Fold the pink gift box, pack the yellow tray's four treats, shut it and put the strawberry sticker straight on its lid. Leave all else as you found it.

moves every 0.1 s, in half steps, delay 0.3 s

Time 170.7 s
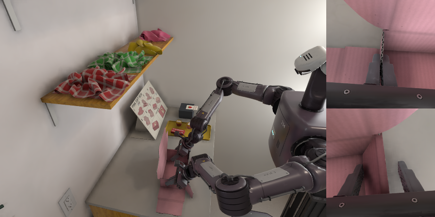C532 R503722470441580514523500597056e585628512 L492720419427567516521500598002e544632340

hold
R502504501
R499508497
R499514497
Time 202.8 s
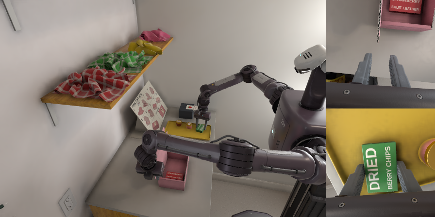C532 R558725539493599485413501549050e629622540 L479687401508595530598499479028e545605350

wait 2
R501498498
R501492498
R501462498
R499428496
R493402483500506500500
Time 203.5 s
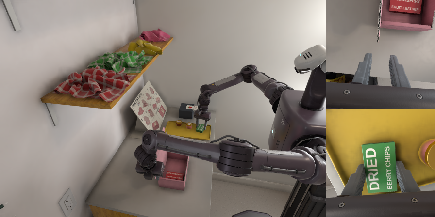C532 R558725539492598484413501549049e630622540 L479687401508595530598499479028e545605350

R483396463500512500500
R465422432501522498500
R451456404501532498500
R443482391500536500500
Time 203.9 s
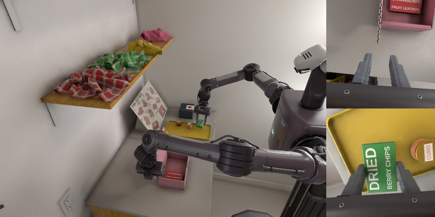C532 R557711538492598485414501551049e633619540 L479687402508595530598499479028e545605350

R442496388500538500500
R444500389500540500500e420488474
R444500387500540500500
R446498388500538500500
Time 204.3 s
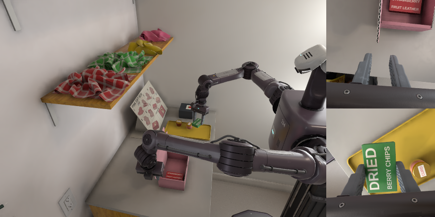C532 R547700519489599487427501568049e627616538 L479687401508595530598499479028e545605350

R444498387500538500500
R444498389499540502500e408500441
R443500391499540502500e409502430
R445500392500538500500e411502418
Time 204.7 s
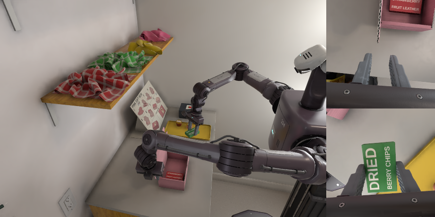C532 R534700494486599492450501587049e609615531 L479687401508595530598499479028e545605350

R445500390500538500500e413502404
R445498390500538500500e421494392
R445498390499538502500e430498385
R447504392501538503500e438514375
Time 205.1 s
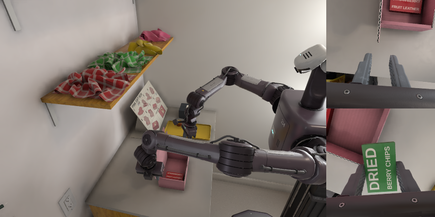C532 R521701469485599496478500598049e589615516 L479687401508595530598499479028e545605350

R451518398500536500500e451526373
R467554428500526500500
R483586463499514502500
R497584489
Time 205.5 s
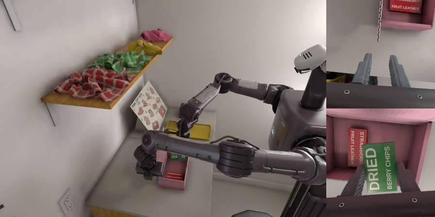C532 R510701448484599501504500600049e574615491 L479687401508595530598499479028e545604350

R503564503
R505534504
hold
hold
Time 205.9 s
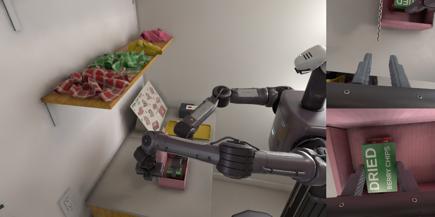C532 R504717433485599503521500598049e570625476 L479687401508595530598499479028e545605350

hold
R503498503
hold
R503498505
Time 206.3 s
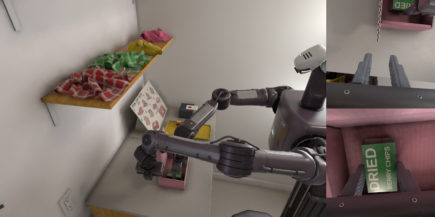C532 R504721433484599503521500598049e570628475 L479687401508595530598499479028e545604350

R502498507
hold
hold
hold
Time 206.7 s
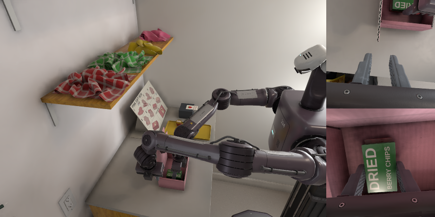C532 R504721434484599503521500598049e570628475 L479687401508595530598499479028e545605350

R505498504500500500514
hold
hold
hold
hold
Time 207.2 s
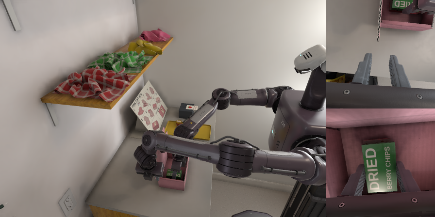C532 R504721434484599503521500598049e570628476 L479687401508595530598499479028e545605350

hold
R502482501
R502452501
R504420508
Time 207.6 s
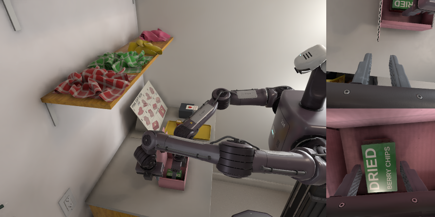C532 R504721434484599503521500598063e570628476 L479687401508595530598499479028e545605350

R505398516
R509406545e511438531
R515442585e521450559
R517476615e529474579
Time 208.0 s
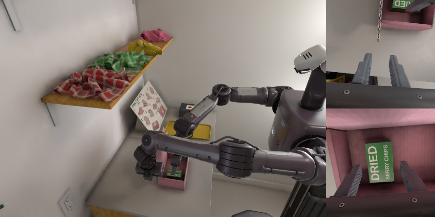C532 R503708435484599503521500598063e570623478 L479687401508595530598499479028e545605350

R519494624
R520498626
R520500624
R519500622
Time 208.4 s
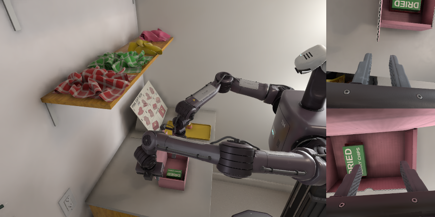C532 R506697455484599503521500598063e575612492 L479687401508595530598499479028e545605350

R517502621e538498550
R518504619
R519504622
R519506622
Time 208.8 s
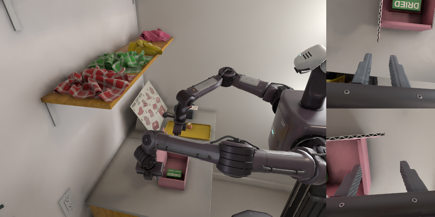C532 R509698483484599503521501598063e584612510 L479687401508595530598499479028e545605350

R519508622e525506525
R519508622e519510519
R517508621
R518512619
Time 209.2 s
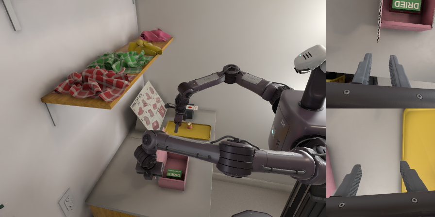C532 R512699510484599503521501598063e594613520 L479687401508595530598499479028e545605350

R518510619
R519508609
R515506591
R510504560
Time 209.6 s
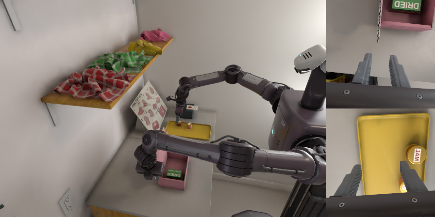C532 R515702534484599503521501598063e598615525 L479687401508595530598499479028e545605350

R505498523
hold
hold
R506498496502502501500
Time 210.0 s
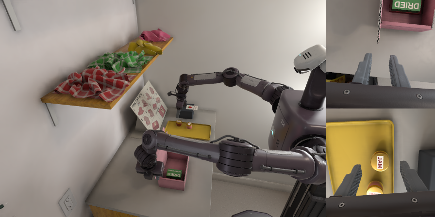C532 R517704556484599502521501598063e596619523 L479687402508595530598499479028e545605350

hold
R503498497
hold
R504502495500500500494
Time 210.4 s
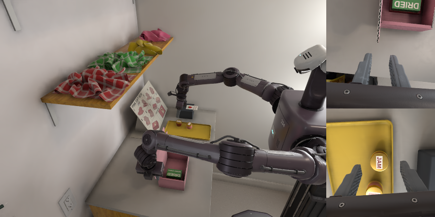C532 R517703556484599503521500598063e596619523 L479687401508595530598499479028e545605350

R507524492
R508548488
R508560490
R506562494e483532488
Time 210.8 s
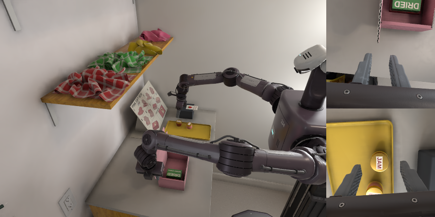C532 R517704556484599503521500598063e596619523 L479687401508595530598499479028e545605350

R506554496
R504540495
R503520497
hold
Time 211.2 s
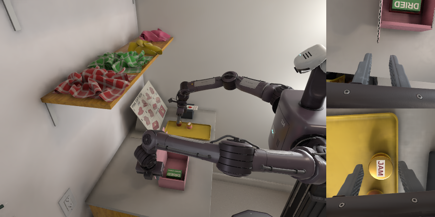C532 R518718554485599503521500598057e596624523 L479687402508595530598499479028e545604350

hold
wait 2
R504498495
R505498491
R505496491
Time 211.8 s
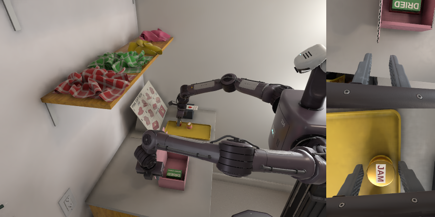C532 R518722554484599503521500598057e595628522 L479687401508595530598499479028e545604350

hold
hold
R505498497
R505498497500500500495
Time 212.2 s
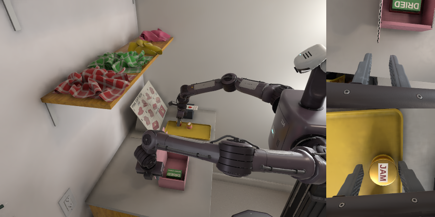C532 R518722553484599503521500598057e595627523 L479687401508595530598499479028e545604350

hold
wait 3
R503498497500500500495
hold
R504498495500500500495
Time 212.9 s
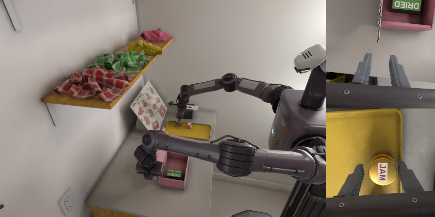C532 R518722554484599503521500598051e595627523 L479687401508595530598499479028e545604350

hold
R504496495500500500495
hold
hold
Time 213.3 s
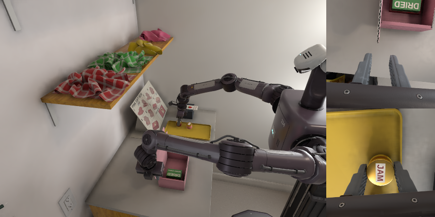C532 R518722554484599503521500598042e595627523 L479687401508595530598499479028e545604350

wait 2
R505462497
R504424495
R500398479
R500394456
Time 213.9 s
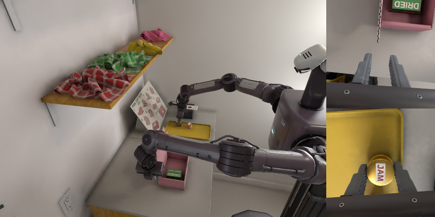C532 R518722553485599503521500598042e595627523 L479687401508595530598499479028e545604350

R499422420e510456501
R494458389e503472497
R492482375e489488490
R491494373e482496486
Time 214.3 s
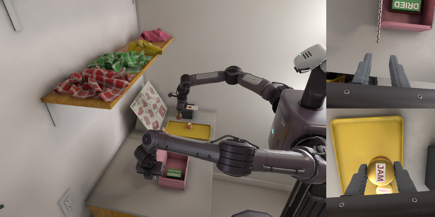C532 R518703549484599503522500598042e600617526 L479687402508595530598499479028e545604350

R492500371e471498478
R490500370
R485498373
R485500373
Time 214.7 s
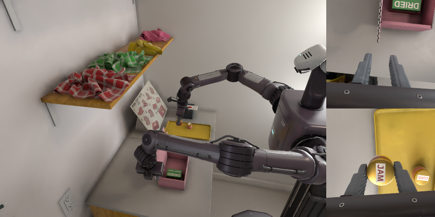C532 R516697520484599503522500598042e600613526 L479687401508595530598499479028e545605350

R478500375e441500441
R473500377e437502429
R468498378e439504421
R466502379e441508411
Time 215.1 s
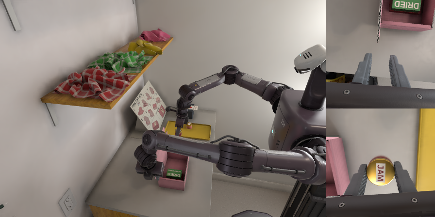C532 R512698492484599503522500598042e592613518 L479687401508595530598499479028e545605350

R466516386e443520404
R470538398e453532407
R483572436e468544431
R495598475
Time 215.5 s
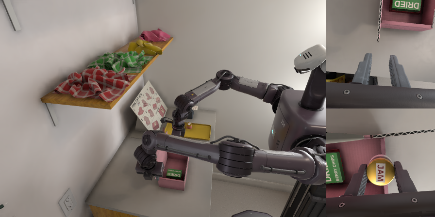C532 R505699464485599503522500598042e579613502 L479687401508595530598499479028e545604350

R503590499
R504564506
R505532504
hold
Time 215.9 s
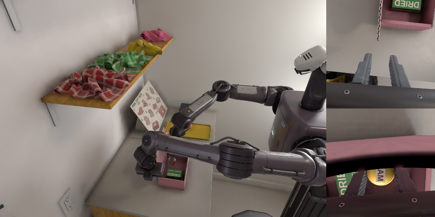C532 R501716452485599503521500598042e572622487 L479687401508595530598499479028e545605350

R504498501
hold
hold
hold
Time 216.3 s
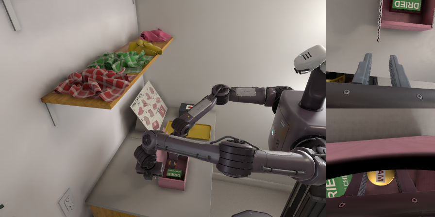C532 R501723452484599503521500598042e572627487 L479687401508595530598499479028e545605350

R503498503
R504500506
R504500506
hold
R503500503
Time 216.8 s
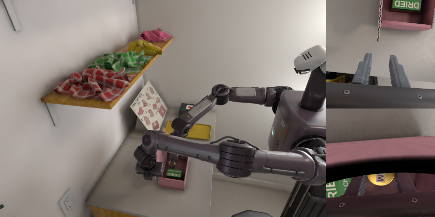C532 R501723453484599503521500598042e572627486 L479687401508595530598499479028e545605350

hold
R503500503502500501515
hold
hold
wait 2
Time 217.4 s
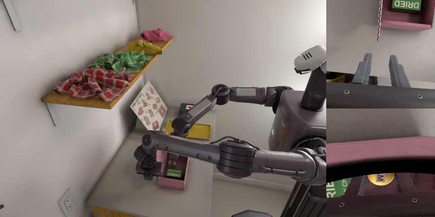C532 R501723453484599503521500598042e572627487 L479687401508595530598499479028e545605350

hold
R503490499
R503460499
R503426503
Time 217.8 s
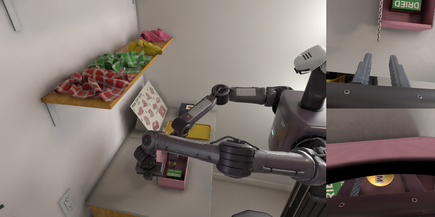C532 R501723453484599504521500598057e572627487 L479687401508595530598499479028e545605350

R506398513
R514392528e515438526
R531422567
R547462601
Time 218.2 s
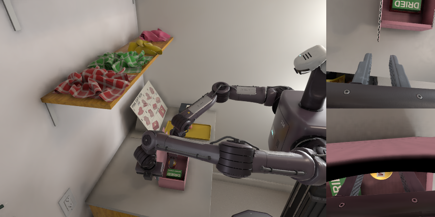C532 R501714453484599504521500598057e572623488 L479687401508595530598499479028e545605350

R553488620
R553498622
R553504620e564498575
R554504619e563498565
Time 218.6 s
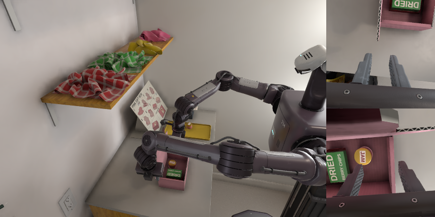C532 R507698467484599504521500598057e580613502 L479687401508595530598499479028e545605350

R552506618e564504556
R551510620e564510550
R550510619e558506540
R550512619
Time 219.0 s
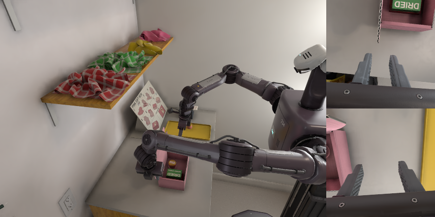C532 R518698494484599503521500598057e595612521 L479687401508595530598499479028e545604350

R550512619
R547510614
R542510598
R533508574
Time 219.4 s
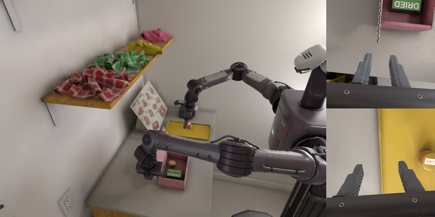C532 R528701521484599503521500598057e610614532 L479687401508595530598499479028e545605350

R519502538
R506498508
hold
hold
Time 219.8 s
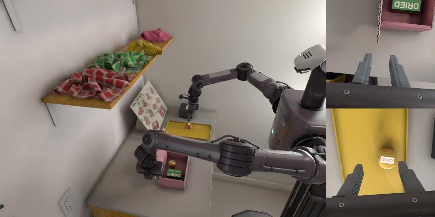C532 R537703544484599503521500598057e620617537 L479687402508595530598499479028e545605350

R503498497500500500500
hold
R503514499
R501538498e481506494
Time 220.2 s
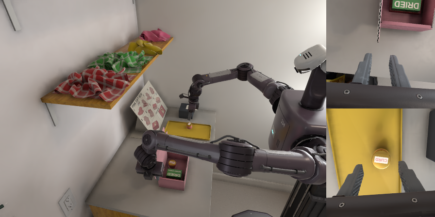C532 R537704545484599504521500598057e620617537 L479687401508595530598499479028e545605350

R499556497
R498560499
R501556498
R503546497
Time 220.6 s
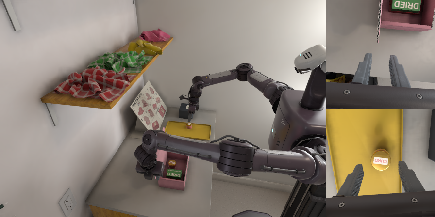C532 R537708545484599503521500598057e620618537 L479687401508595530598499479028e545605350

R503528497
R503510497
hold
hold
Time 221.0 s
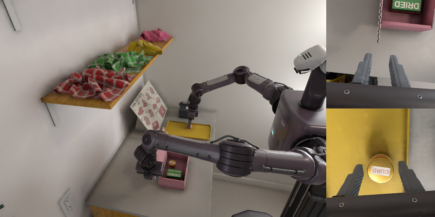C532 R537721545484599503521500598057e617622536 L479687402508595530598499479028e545605350

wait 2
R501496498
R499496496
R500496494
hold
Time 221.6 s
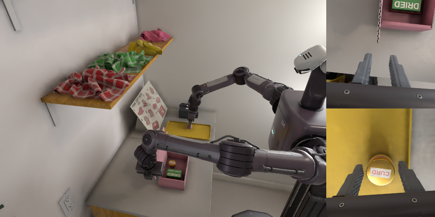C532 R537722545484599503521500598057e617623536 L479687401508595530598499479028e545605350

hold
hold
R503496499500500500495
hold
R503498497
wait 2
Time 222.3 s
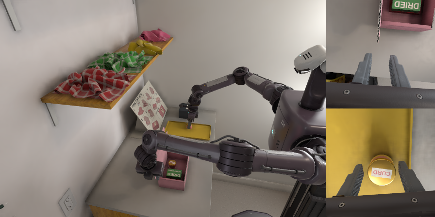C532 R537722545484599503521500598057e616623536 L479687401508595530598499479028e545605350

R501498498500500500495
hold
R503496497500500500495
R503496497
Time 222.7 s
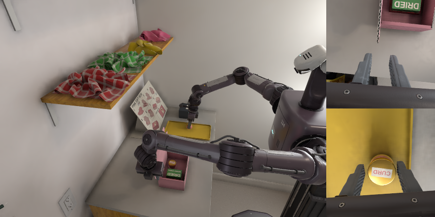C532 R537722545484599503521500598047e616623536 L479687401508595530598499479028e545605350

R501496498502500501495
hold
R501498496500500500500
R503498497
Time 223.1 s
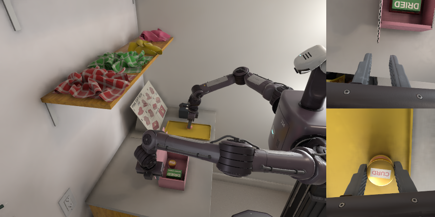C532 R537722545484599503521500598042e616623536 L479687401508595530598499479028e545605350

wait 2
R501464498
R501426496
R497402482e503464499
R493396464e496460494
